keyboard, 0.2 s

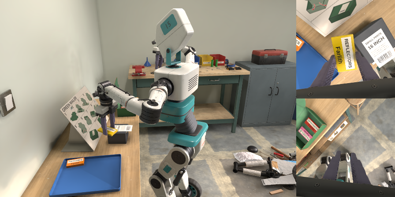R 74 383 1712, -14 99 -4, 77 14 63, 28. L -233 572 1020, -3 99 11, 49 -8 87, 55. Base. Camera 698, -1 36 93, 100 3 0

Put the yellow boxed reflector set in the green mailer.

L> d14 r2 w46 k1 q3 x10
